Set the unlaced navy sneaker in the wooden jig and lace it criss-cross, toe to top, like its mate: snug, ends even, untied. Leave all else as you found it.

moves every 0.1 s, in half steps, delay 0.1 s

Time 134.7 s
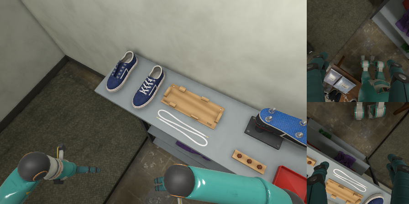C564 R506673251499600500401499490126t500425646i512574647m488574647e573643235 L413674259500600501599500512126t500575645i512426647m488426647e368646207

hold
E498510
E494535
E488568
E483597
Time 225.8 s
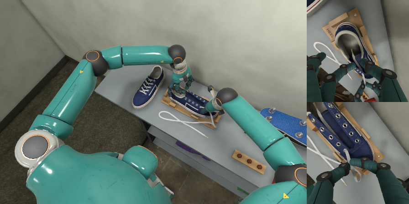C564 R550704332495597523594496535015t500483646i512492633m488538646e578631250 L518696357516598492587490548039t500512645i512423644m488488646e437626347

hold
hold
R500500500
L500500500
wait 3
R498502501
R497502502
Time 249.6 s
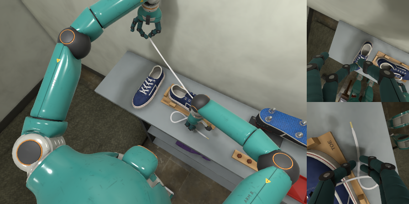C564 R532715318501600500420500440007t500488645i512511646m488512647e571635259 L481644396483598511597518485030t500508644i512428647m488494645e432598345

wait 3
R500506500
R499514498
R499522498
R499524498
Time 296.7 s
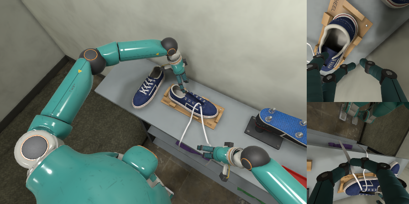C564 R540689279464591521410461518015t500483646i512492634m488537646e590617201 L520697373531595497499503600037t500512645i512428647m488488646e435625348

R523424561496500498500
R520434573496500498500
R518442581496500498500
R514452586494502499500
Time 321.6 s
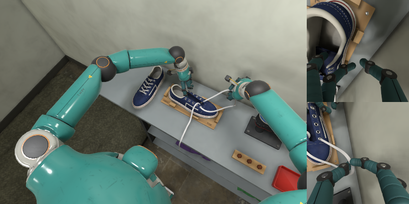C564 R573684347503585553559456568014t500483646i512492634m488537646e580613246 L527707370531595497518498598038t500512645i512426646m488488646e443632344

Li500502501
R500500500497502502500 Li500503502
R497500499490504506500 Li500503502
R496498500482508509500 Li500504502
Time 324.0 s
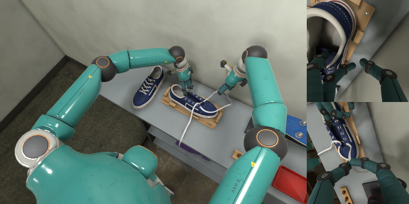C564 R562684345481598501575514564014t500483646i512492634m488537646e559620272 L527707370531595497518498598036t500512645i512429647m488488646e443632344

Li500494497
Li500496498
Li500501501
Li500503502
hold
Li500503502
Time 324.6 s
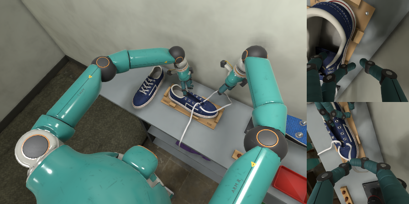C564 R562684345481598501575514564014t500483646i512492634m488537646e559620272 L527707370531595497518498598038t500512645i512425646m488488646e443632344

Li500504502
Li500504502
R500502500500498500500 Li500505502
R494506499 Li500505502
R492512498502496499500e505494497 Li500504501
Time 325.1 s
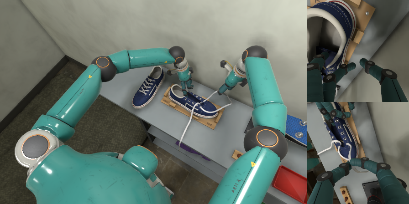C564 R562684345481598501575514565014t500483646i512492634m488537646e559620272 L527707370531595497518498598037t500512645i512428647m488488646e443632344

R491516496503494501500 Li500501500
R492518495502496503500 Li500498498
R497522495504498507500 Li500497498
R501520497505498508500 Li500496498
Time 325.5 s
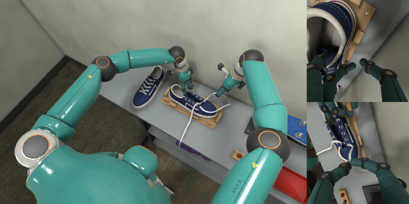C564 R560688344480598502573514567014t500483646i512492634m488537646e561620270 L527707370531595497518498598037t500512645i512429647m488488646e443632344

R502516496504500507500 Li500496498
R501510497502500503500 Li500498499
Li500501501
Li500503502
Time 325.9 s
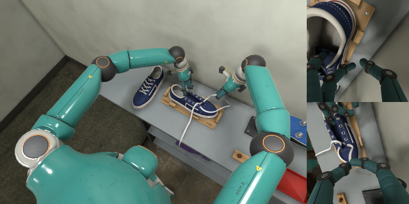C564 R561691343476597504572515568014t500483646i512492634m488537646e563622268 L527707370531595497518497598038t500512645i512426646m488488646e443632345

hold
Li500503502
Li500504502
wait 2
Li500502500
Li500500499
Li500497498
Li500496498
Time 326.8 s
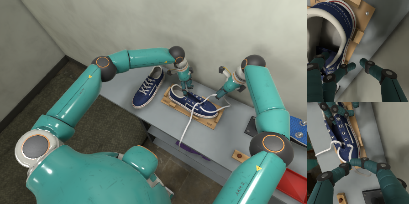C564 R561691343476597504572515568014t500483646i512492634m488537646e563622268 L527707370531595497518498598037t500512645i512429647m488488646e443632344

R502500499498502501500 Li500496498
R503502493496504505500 Li500497499
R504504488492506510500 Li500499500
R507506481491508513500 Li500503502
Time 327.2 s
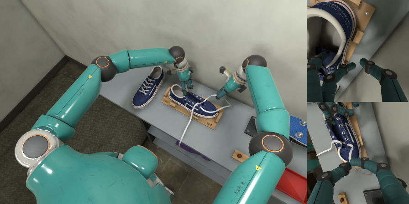C564 R561691342474596503573518566014t500483646i512492634m488537646e563623269 L527707370531595497518497598038t500512645i512425645m488488646e443632344

R508508479494510513500 Li500503502
R509512477500508514500 Li500504502
R507512481502506515500 Li500505502
R505510485503504512500 Li500505502
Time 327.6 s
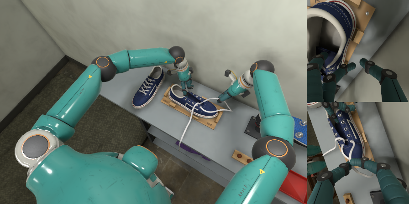C564 R562694337463593502574528561014t500483646i512492634m488537646e567626265 L527707370531595497518498598037t500512645i512427647m488488646e443632344

R502504492 Li500505501
Li500503500
Li500501499
Li500498499
Li500496499
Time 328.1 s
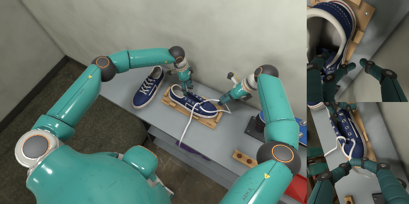C564 R563694336460592504574529561014t500483646i512492634m488537646e568627263 L527707370531595497518498598037t500512645i512429647m488488646e443632344

Li500497499
Li500499500
hold
Li500502501
Li500503502
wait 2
R502506499499506503500 L501490502i500501500
R506510498499512506500 L501480502i500500499
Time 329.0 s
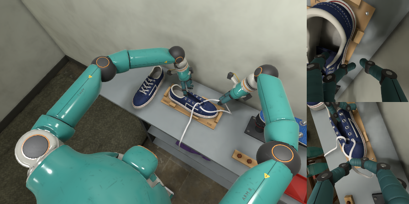C564 R563694336460592504574530560014t500483646i512492634m488537646e568627263 L527706370531595497518498598036t500512645i512429648m488488646e443631345

R508510497500516507500 L504466500i500498498
R508508497502514506500 L511456495502502499500i500498499
R505506497499508503500 L519458485504508500500
L528470477506516498500
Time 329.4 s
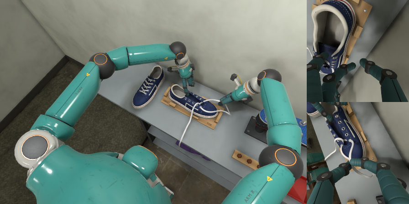C564 R564696336457590508578533552014t500483646i512492634m488537646e570629261 L530698369531595498521496598037t500512645i512428646m488488646e443626345

L530482476508524497500
L528488480511530495500
L528490480513534494500
L527492478513534494500
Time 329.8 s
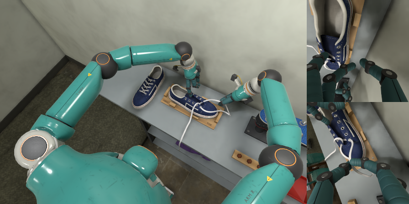C564 R564696336457590507578533552014t500483646i512492634m488537646e570629261 L536695364533594498540488591037t500512645i512427646m488488646e447625343

R500500500 L527494478513534494500
L526494481513534494500
L526494481513534494500
L526494481513532494500
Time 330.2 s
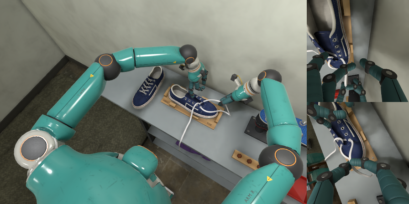C564 R564696336457590507578533552014t500483646i512492634m488537646e570629261 L541693360536593498559479578037t500512645i512427646m488488646e449626342

L524502482508526495500
L519510485507520496500
L516524488
L512532492
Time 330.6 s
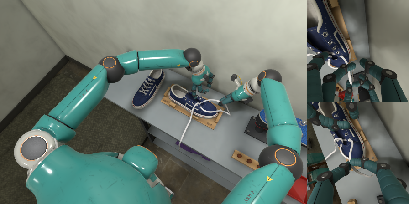C564 R564696336457590507578533552014t500483646i512492634m488537646e570629261 L546695356539592498571472564037t500512645i512427646m488488646e452628340

L510532494500500500500
L510524494
L512516492
L515510490
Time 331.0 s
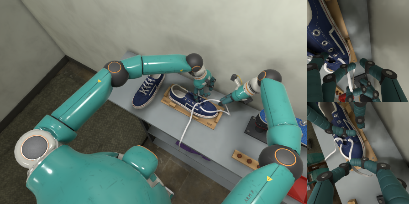C564 R564696336457590507578533552014t500483646i512492634m488537646e570629261 L549701355539592497571472564037t500512645i512427646m488488646e456631337

L516506492
L518506491
L516504492
L515506490
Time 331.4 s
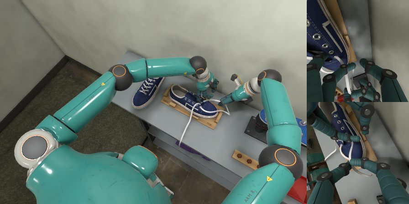C564 R564696336457590507578533552014t500483646i512492634m488537646e570629261 L552702353539592497571472564037t500512645i512427646m488488646e459633334

L510508494
L507510496
L502510499
L502508499i500501501
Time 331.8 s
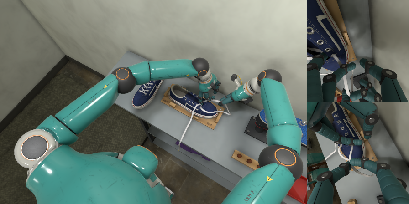C564 R564696336457590507578533552014t500483646i512492634m488537646e570629261 L554703352539592497571472564037t500512645i512427646m488488646e461634332

L502506499
Li500502501
hold
hold
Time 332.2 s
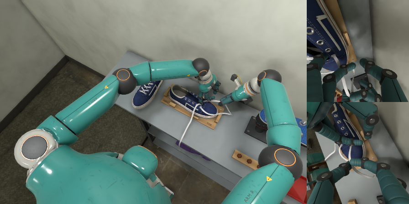C564 R564696336457590507578533552014t500483646i512492634m488537646e570629261 L553704352538592497571473564037t500512645i512428647m488488646e462634332

hold
hold
hold
R501500502 L498504501
R500502504502498499500 L495504503
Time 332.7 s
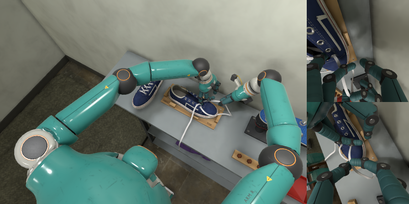C564 R564696336457590507578533552014t500483646i512492634m488537646e570629261 L553704352538593497572473564037t500512645i512428647m488488646e462634332

R499504506502494499500 L493504507
R497506507502492499500 L488504510
R498506508502492499500 L484504512
R498506508502494499500 L483504514
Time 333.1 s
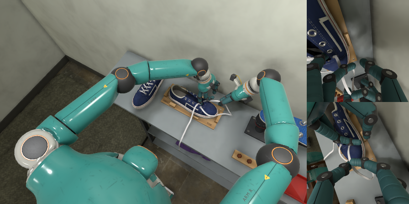C564 R564697337457590507577532555014t500483646i512492634m488537646e568630263 L552704353538592497571473565037t500512645i512429647m488488646e460634333

R500506507502494499500 L483502511
R497506507503492501500 L485500510i500499500
R498506504 L488500508i500499500
R499504503502496499500 L493500507
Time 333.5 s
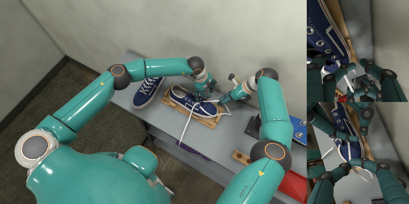C564 R563699338457590506573531560014t500483646i512492634m488537646e565632266 L549704355539592497571472565037t500512645i512429647m488488646e456633337

R499502503 L496500505
L498500501
hold
hold
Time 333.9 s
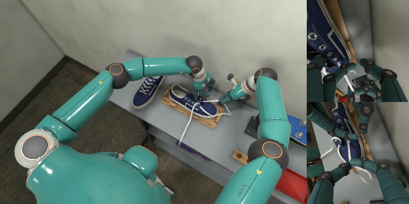C564 R563699339457590506573530561014t500483646i512492634m488537646e565632266 L548703355539592497571472565037t500512645i512428647m488488646e455633337

hold
hold
hold
hold
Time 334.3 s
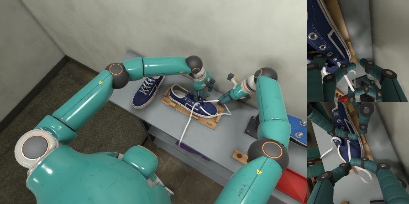C564 R563699339458590506573530561014t500483646i512492634m488537646e565632266 L548703355539592497571472565037t500512645i512428647m488488646e455633337

hold
hold
hold
hold
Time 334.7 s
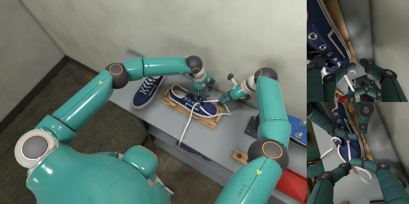C564 R563699339458590506573530561014t500483646i512492634m488537646e565632266 L548703355539592497571472565037t500512645i512428647m488488646e455633337

hold
hold
hold
hold
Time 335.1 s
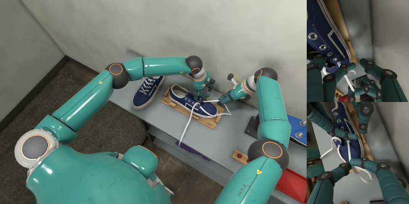C564 R563699339458590506573530561014t500483646i512492634m488537646e565632266 L548703355539592497571472565037t500512645i512428647m488488646e455633337

R498500501
R497502502499498498500 L497500499
R498502504498498497500 L494500502
R496504505497498495500 L492498503
R493504504498496494500 L493498504
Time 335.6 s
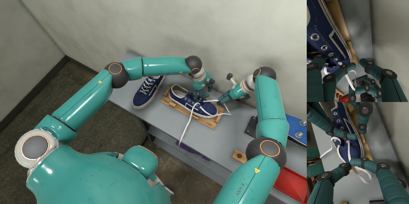C564 R563699339459591504573530562014t500483646i512492634m488537646e563632268 L547703356539592497571472564037t500512645i512429647m488488646e454633338

R493504504498496494500 L493498504
R496502505498498494500 L493500504500502500500
R495504503497498495500 L493500504
R493504504498496497500 L492500505
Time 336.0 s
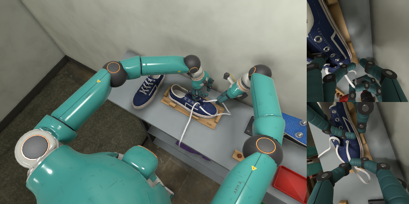C564 R562700340463593502573527563014t500483646i512492634m488537646e562632269 L546703356539592497571472564037t500512645i512429648m488488646e453632339

R493504504500496496500 L490498506
R493504504498496494500 L490498506
R495502503498498494500 L493500504
R496502505500498496500 L493502504
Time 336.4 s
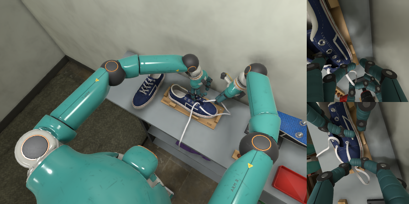C564 R560701341467594500572525565014t500483646i512492634m488537646e560631271 L544702357539592497571472564036t500512645i512430648m488488646e451632340

R498502504 L492502505
R497502502499498498500 L492502505
hold
L497502502
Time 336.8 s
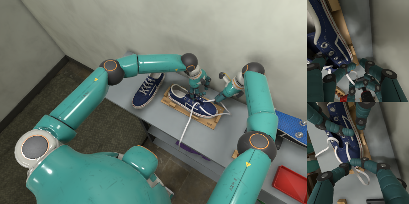C564 R560701341468595499571525565014t500483646i512492634m488537646e559632272 L543702358539592497571472564036t500512645i512430648m488488646e450632340

hold
hold
hold
R498502501 L497502502e498492501
R497504502499500498500 L495502503
